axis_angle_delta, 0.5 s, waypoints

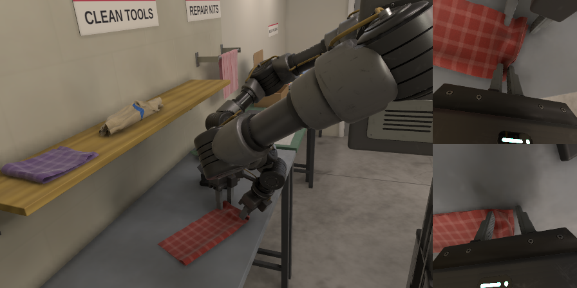R 513 -117 16, 3 8 -100, -35 -93 -8, 43. L 425 -71 17, 49 -13 -86, -33 -94 -5, 10. Base. Camera 128 759 637, 38 -84 -38, -92 -38 -8

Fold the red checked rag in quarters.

right position: -0.2 0.3 0.2; rotation: -0.99 0.13 0.06 0.6
left position: 0.0 0.1 -0.3; rotation: 0.70 0.71 -0.09 0.3; gripper: 0.6
base: 0.0 0.0 0.0
